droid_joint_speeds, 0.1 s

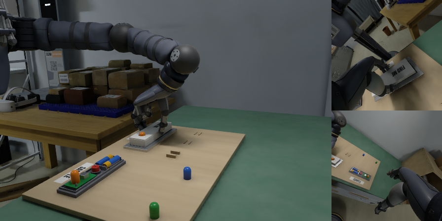R joints 113 32 -79 120 -99 99 -94, 446 -63 297, 0 0 -100, 100 0 0, 96, tips 15 -12 123, 21 106 124, 4 106 125, -13 107 122, -28 104 102. L joints 86 33 -99 56 114 -111 -148, 536 285 46, -2 -2 -100, 99 13 -2, 42, tips 15 -18 124, 24 -75 125, 7 -75 125, -10 -43 56, -22 -42 51. Torso joints 669. Camera 999 -323 286, -55 80 -24, 83 56 -3

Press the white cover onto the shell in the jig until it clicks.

[0.00, 0.00, 0.00, 0.00, 0.00, 0.00, 0.00, 0.00, 0.000, 0.000, 0.000, 0.000, 0.000, 0.000, 0.000, 0.000, 0.000, 0.000, 0.000, 0.000, 0.000, 0.000, 0.000, 0.00, -0.01, 0.00, -0.01, 0.00, 0.00, 0.00, 0.72, 0.000, 0.000, 0.000, 0.000, 0.000, 0.000, 0.000, 0.000, 0.000, 0.000, 0.000, 0.000, 0.000, 0.000, 0.000, 0.000]
